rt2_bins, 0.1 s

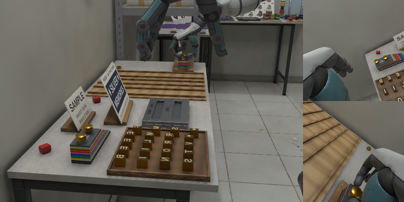R 635 -477 64, 1 0 -100, 99 11 1, 15, tips 23 32 133, 26 80 135, 9 54 80. L 580 469 291, 0 0 -100, -98 -20 0, 119, tips 22 14 152, 30 -130 154, 6 -130 154. Base. Camera 544 1114 415, 14 -93 -34, -99 -15 0

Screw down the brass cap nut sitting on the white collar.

0 128 128 128 128 129 149 226 128 128 128 128 128 128 128 128 130 128 128 128 128 128 128 0 128 128 128 128 128 128 128 128 128 128 128 128
